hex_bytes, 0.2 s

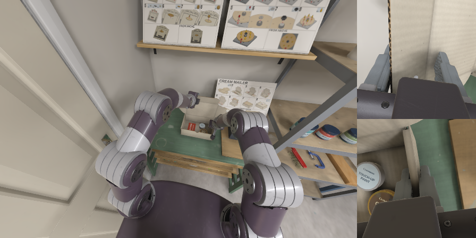R 258 692 534, 12 86 49, 97 0 -23, 13. L 114 507 629, 37 54 76, -23 84 -49, 57. Base. Camera 741, 0 75 66, 100 0 0

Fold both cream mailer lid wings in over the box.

800800800800800800FFF8028287D19B48037FE6B1800800800
